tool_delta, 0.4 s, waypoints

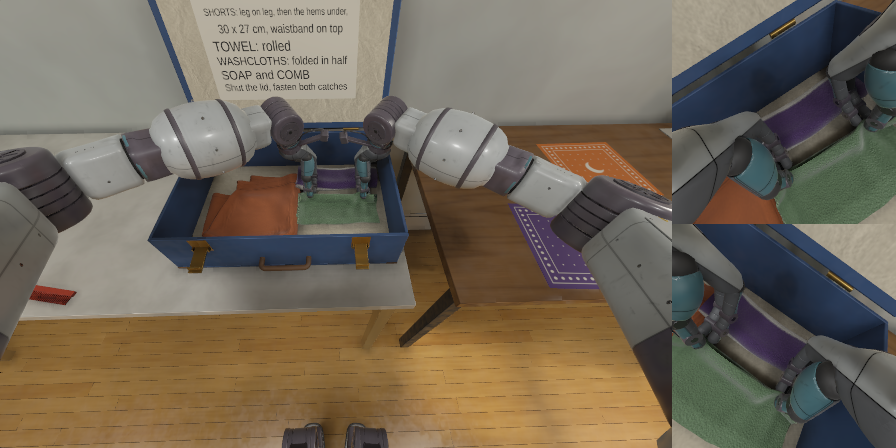R 86 579 543, 0 90 -43, -7 43 90, 2, tips 23 48 153, 30 71 154, 6 71 154. L -82 577 544, 7 90 -42, -7 -42 -91, 3, tips 23 -48 152, 30 -71 154, 6 -72 153. Base. Head 0 54. Camera 624, 0 81 58, 100 0 0

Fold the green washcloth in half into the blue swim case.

R500501500500500500510t498492501i500504500m500505501 L500500499500500500510t498508501i500496501m500497501 B500500500
